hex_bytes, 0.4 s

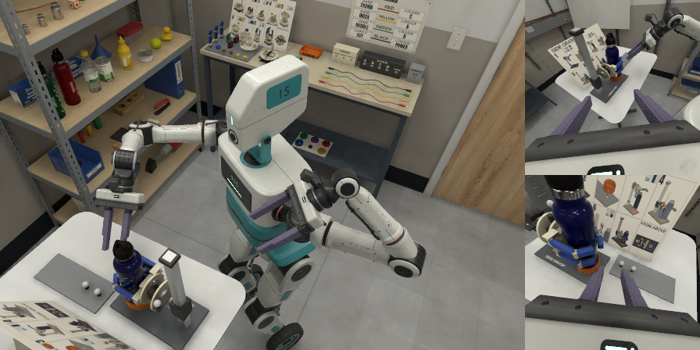R -398 1000 656, -10 70 -71, -99 0 14, 40. L 26 849 615, -80 57 -17, -20 1 98, 100. Base. Camera 1134, 3 72 70, 100 -4 0

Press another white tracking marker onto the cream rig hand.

74CAF6AF17C57F582EB0C80080080080080080037E800800800
